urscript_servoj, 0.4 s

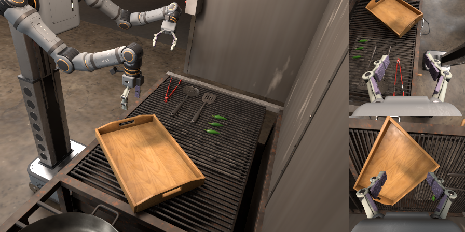R joints 41 -9 75 -8 -115 1, 590 -148 207, 0 0 -100, -4 100 0, 98. L joints 27 42 87 89 -103 112, 526 283 299, 10 -72 -68, -99 -14 0, 89. Torso joints 876. Camera 1083 -987 869, -26 76 -59, 91 40 11
servoj([0.7084, -0.1650, 1.3032, -0.1402, -2.0156, 0.0113]) # right
rq_move(19) # right
servoj([0.4723, 0.7267, 1.5139, 1.5480, -1.7898, 1.9525]) # left
rq_move(41) # left
set_torso([0.876])

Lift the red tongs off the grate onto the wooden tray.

servoj([0.8375, -0.1071, 1.1168, -0.1179, -1.9956, -0.2950]) # right
rq_move(54) # right
servoj([0.4701, 0.7283, 1.5156, 1.5501, -1.7884, 1.9525]) # left
rq_move(96) # left
